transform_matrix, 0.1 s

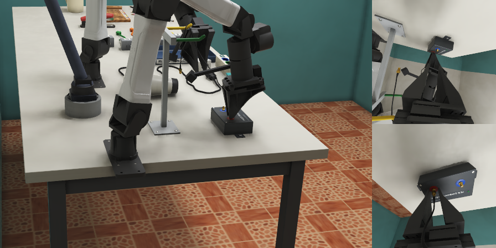R 364 -194 51, 19 -3 -98, 9 100 -2, 20. L 328 -26 120, 16 -79 -59, 98 21 -1, 23. Camera -180 -1631 634, 26 89 -38, 96 -27 4
right matrix: -0.979 0.089 0.186 0.364 0.084 0.996 -0.034 -0.194 -0.188 -0.017 -0.982 0.051; gripper: 0.020
left matrix: -0.126 0.978 0.165 0.328 0.572 0.207 -0.793 -0.026 -0.810 -0.006 -0.586 0.120; gripper: 0.023

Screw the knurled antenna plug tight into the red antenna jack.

right matrix: -0.930 -0.319 0.183 0.364 -0.315 0.948 0.056 -0.195 -0.191 -0.005 -0.982 0.053
left matrix: -0.126 0.978 0.165 0.328 0.572 0.207 -0.794 -0.026 -0.810 -0.005 -0.586 0.121
